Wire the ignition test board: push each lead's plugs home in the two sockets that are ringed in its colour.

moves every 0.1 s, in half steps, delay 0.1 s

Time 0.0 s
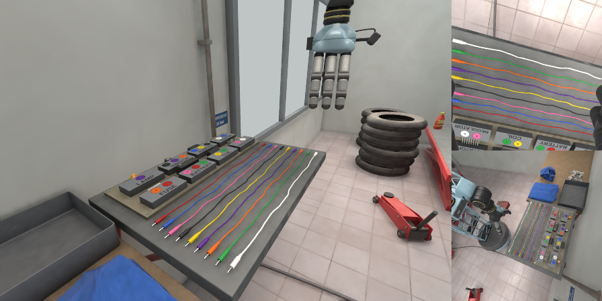C523 R569528407500600500461500408152t500408676i530590678m500590678r470590678e649382374

hold
Ri500503499r500503499
Ri500513494r500513494
Ri500520490r500520490
Ri500528482r500528482
Ri500522485r500522485
Ri500515489r500515489
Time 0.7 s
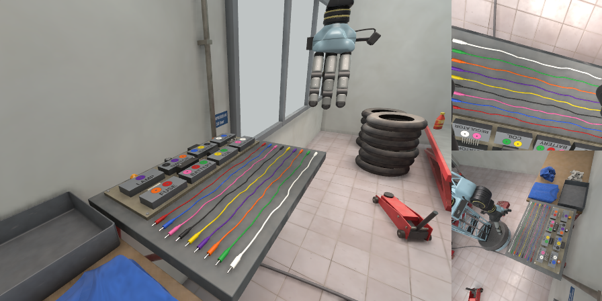C523 R569528407500600500461500408152t500407676i530613666m500590678r470613666e649382374

Ri500508494r500508494
hold
hold
R500502500500504500500t500504500m500497500
R500502500500512500500t500507500m500493500
R500506500500524500500t500510500m500490500
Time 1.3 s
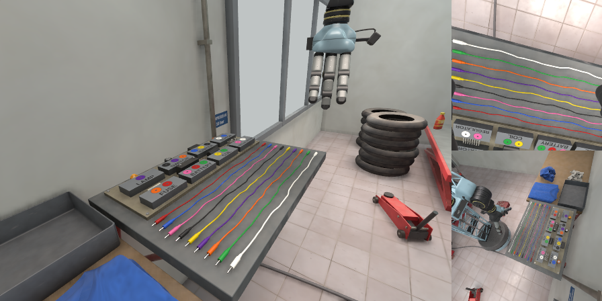C523 R569528407500600500459500409152t500409676i530624658m500588678r470624658e649382374

R500508500500534500500t500511500m500489500
R500512500500542500500t500510499m500490499
R500512500500546500500t500508499m500489499
R502514501500550500500t500507499m500489499
R501514498500550500500t500506500m500489500
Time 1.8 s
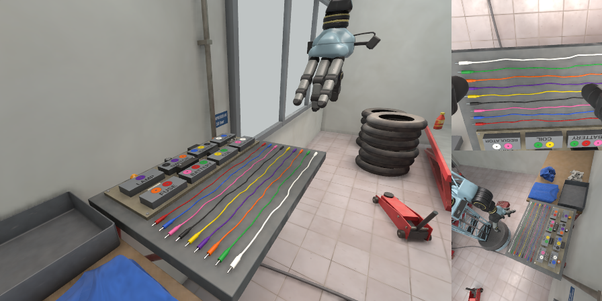C523 R569530407500600500431500428124t500424676i530624658m500571678r470624658e646382373

R501512498500548500500t500507500m500489500
R500510500500542500500t500507500m500489500
R500508500500534500500t500508500m500489500
R500508500500524500500t500509500m500488500
R500504500500514500500t500509500m500488498
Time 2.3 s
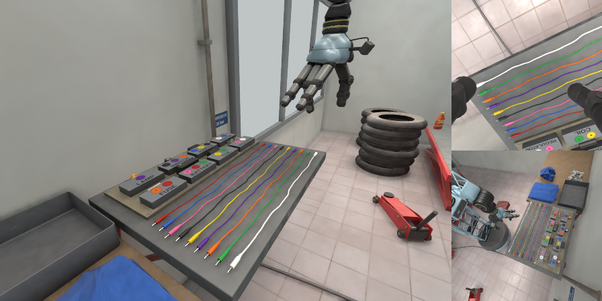C523 R569533407500600500409500459099t500433676i530624658m500555678r470624658e643383370

Rt500509500m500488492
Rt500509500m500488488
Rt500509500m500489485
Rt500509500m500490489
Rt500509497m500490494
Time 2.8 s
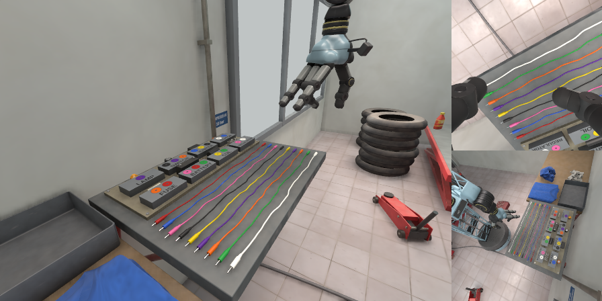C523 R569533407500600500407500462067t500445676i530624658m500535664r470624658e642383370

Rt500511492m500490498
Rt500512487m500490499 B500500503
Rt500511484m500495500 B500500514
Rt500510488m500495500 B500500531
R498500496t500509493 B500500548
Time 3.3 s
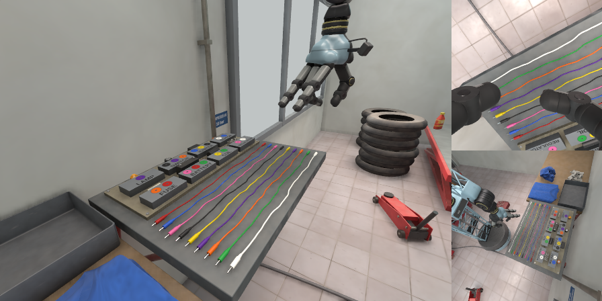C523 R567533404499600500408499460038t500462662i530624658m500523660r470624658e642383369

R498500495t500507498m500497500 B500500558
Rt500506500 B500500560
Rt500506501 B500500554
Rt500506501 B500500541
Rt500505500 B500500523
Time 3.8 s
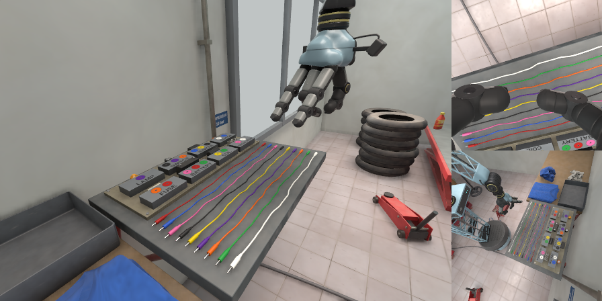C523 R554533375500600500418500443025t500472658i530624658m500520660r470624658e634383357

R501500503t500505500 B504500508
R502500505500500500500t500501499i500500499m500497499r500500499 B514500500
Rt500504498i500497502m500491496r500497502 B528500499
Rt500502500i500501498m500501500r500501498 B541500499
Ri500505496m500503501r500505496 B552500500
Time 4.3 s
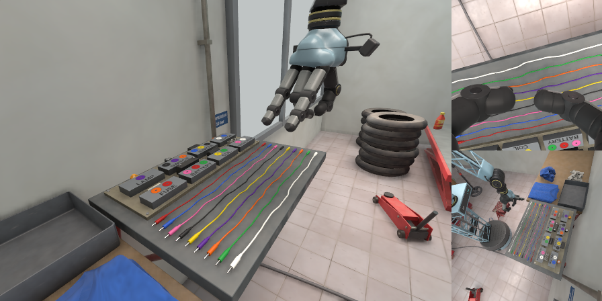C523 R545533373499600500419500441015t500477657i530619662m500515658r470619662e627383354

Rt500500501i500509492r500509492 B560500500
B564500500
Ri500504496r500504496 B565500499
B563500500
B557500500
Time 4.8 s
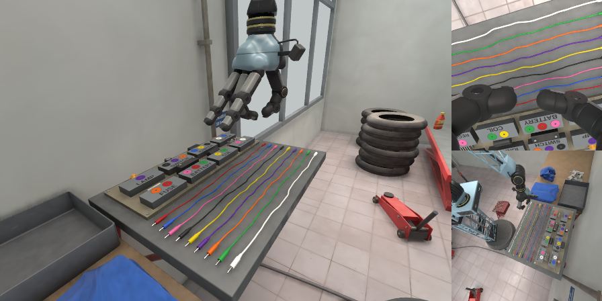C523 R514534378500600500419500441019t500478658i530623658m500520660r470623658e597383359

Ri500503497r500503497 B548500500
Ri500503497 B536500500
Ri500503497 B523500500
Ri500504496 B509500498
Rr500504496 B502500487
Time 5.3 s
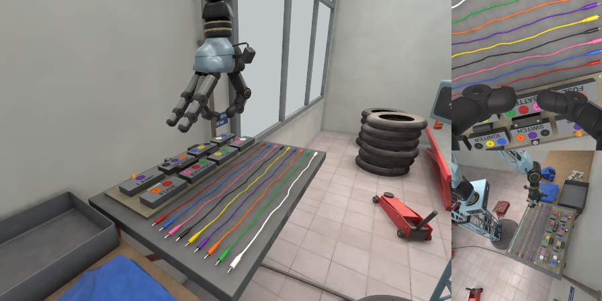C523 R495534381500600500419500441019t500478658i530621660m500520660r470622659e575383363

B499500471
R500500504 B500500453
R500502504 B500500443
R502500504 B500500439
B499500443
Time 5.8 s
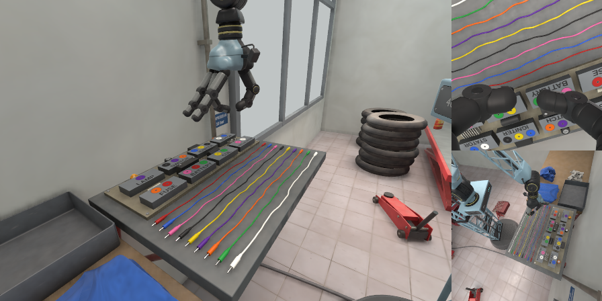C523 R504534402500600500412500453019t500478658i530621660m500520660r470622659e579383371

B499500453
B500500469
R499500497
R497500494
hold
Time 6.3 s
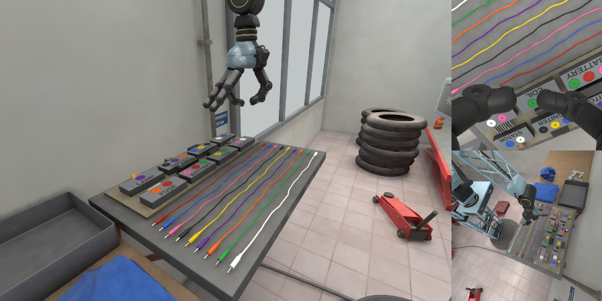C523 R513534418500600500407500464019t500478658i530621660m500520660r470622659e586383380

hold
hold
R487506486500502500500t500497500m500503500
R472514468499504502500t500496500m500504500
R452526447499508502500
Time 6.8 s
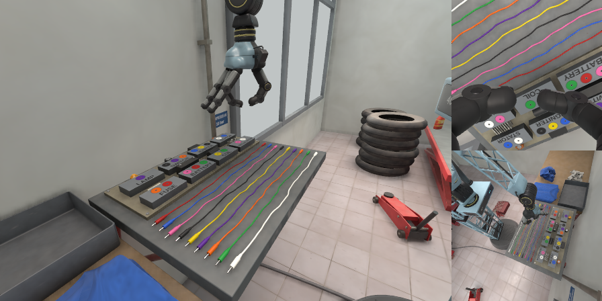C523 R511534416500600500407500464021t500477658i530621660m500521660r470622659e585383379

R439534433498512503500
R427538422500512504500
R422542414500514504500
R420542411500514504500
R420544411500514504500
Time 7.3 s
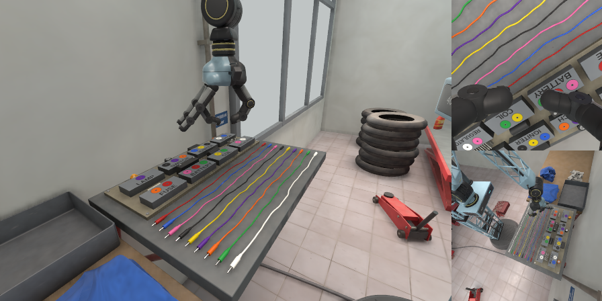C523 R494544397497600499403497475027t500474658i530621660m500524660r470622659e572388375

R419542413499514506500
R421542412499514506500
R421542412499514506500
R421544412500512504500
R427550417500512504500
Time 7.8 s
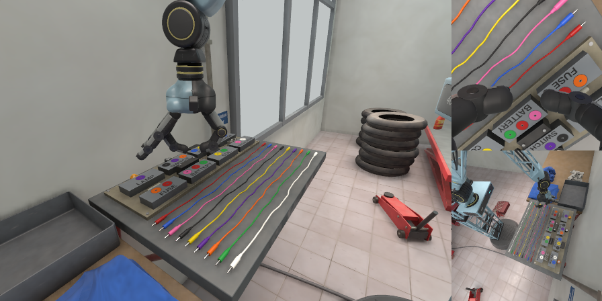C523 R473555374493600499401493487027t500474658i530621660m500524660r470622659e554398366

R432558425500512504500
R447572443500510504500
R461580459500506504500
R479586477
R491580488
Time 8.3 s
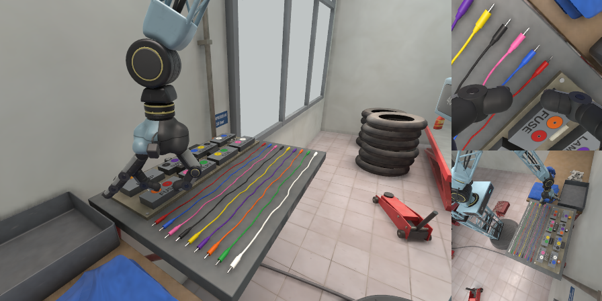C523 R459572359491600499400491495027t500474658i530621660m500524660r470622659e538411355

R498568496
R500548500
R502526501
hold
hold
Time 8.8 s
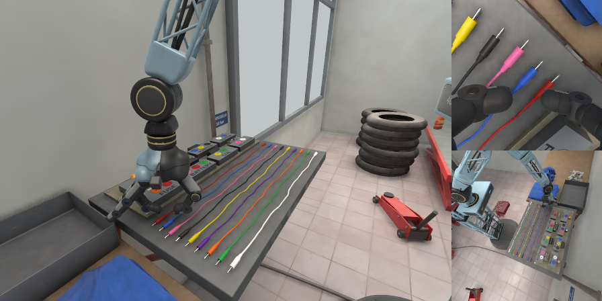C523 R458585358491600499401491495027t500474658i530621660m500524660r470622659e530422355

R502498501500502500500
hold
R500500500
hold
R500504500
R500510500
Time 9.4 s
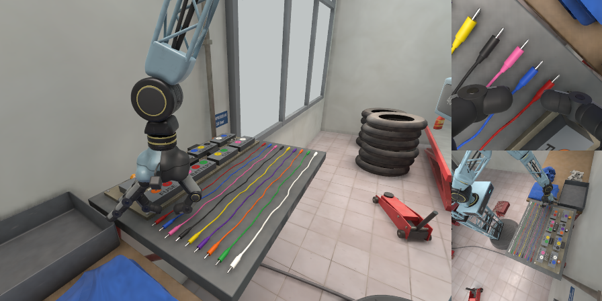C523 R458585358491600500401491496027t500474658i530621660m500524660r470622659e530422355

R498512499
R498512499
R499510497
R499512497
R498512499
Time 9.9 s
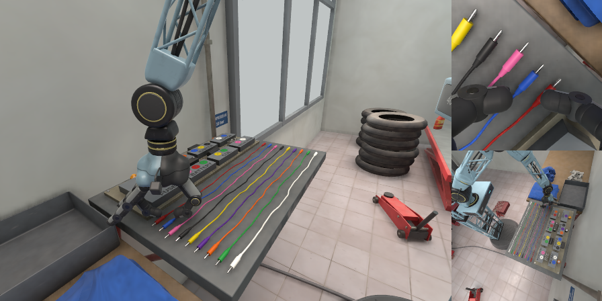C523 R458588358491600500401491496027t500474658i530621660m500524660r470622659e529424355

R500512500
R500512500
R498512499
R498512499500502500500
R498510499
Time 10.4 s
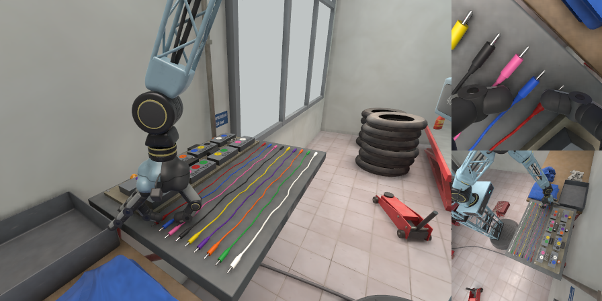C523 R457592357491600500401491496027t500474658i530621660m500524660r470622659e527426354

R500512500
R500512500
R502512501
R500512500
R500498500
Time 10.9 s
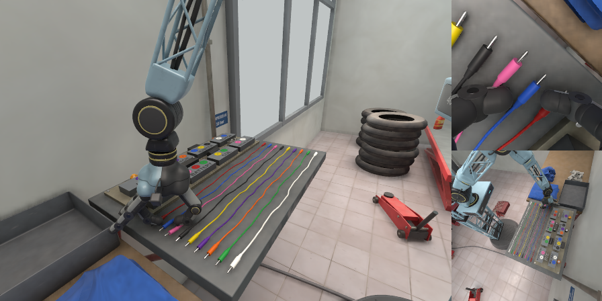C523 R457594357491600500400491497026t500474657i530621660m500524659r470622659e526428354

Rm500501501
hold
hold
hold
hold
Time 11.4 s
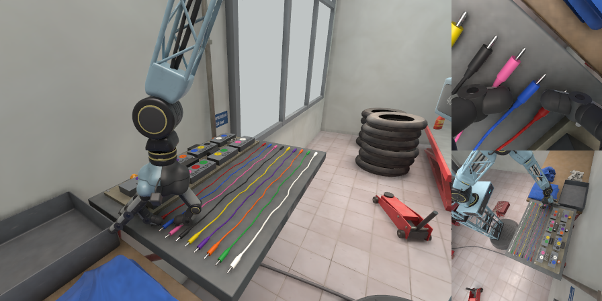C523 R457594357491600500400491497027t500474658i530621660m500524660r470622659e526428354

R501502503499500502500t500503500i500503497m500497500r500503497
R501504503t500505500m500495500
hold
Rt500504500i500504496m500495500
R500502500m500495500
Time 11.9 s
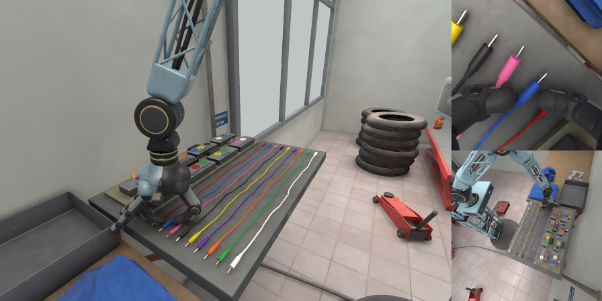C523 R458594358490600499401490497019t500477657i530620661m500520660r470621660e526428355

Rt500503500m500495500
Rt500503500m500495500
Rt500504500m500495500
Rt500504500m500495500
Rt500504500m500495500
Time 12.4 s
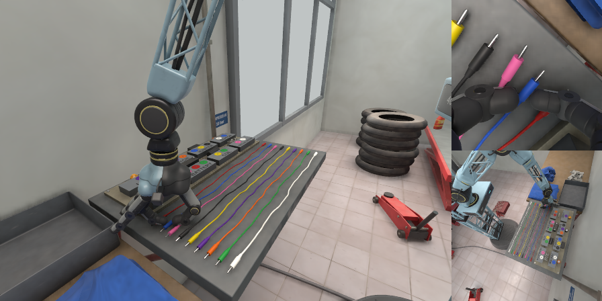C523 R458594358490600499401490497009t500481658i530620661m500513660r470621660e526428355

Rt500499500m500495500
Rt500501500m500498499r500503497
Rt500503499i500502498m500495497r500501499
Rt500504499i500499500m500495497r500498501
Ri500498502r500497502
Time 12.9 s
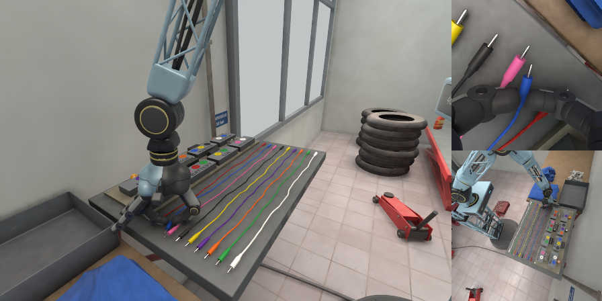C523 R458594358490600499401490497004t500482658i530619662m500509660r470620661e526428355

Rt500504498i500497502m500495497r500496503
Rt500504498i500498502m500494497r500498502
Rt500505498i500497502m500493496r500499501
Ri500497502r500498501
Ri500497502r500497502
